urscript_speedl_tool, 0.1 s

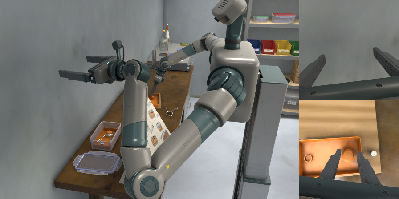R 4 849 1818, -35 93 7, 23 1 97, 43. L -267 314 915, -86 8 51, 50 -9 86, 128. Base. Camera 907, -1 44 90, 100 2 0

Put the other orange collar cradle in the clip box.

speedl(in_tool([-0.015, 0.002, 0.036, 0.00, 0.00, 0.00]), a=5) # right
rq_move(169) # right
speedl(in_tool([0.000, 0.000, 0.000, 0.00, 0.00, 0.00]), a=5) # left
rq_move(0) # left
set_base([0.000, 0.000, 0.00])
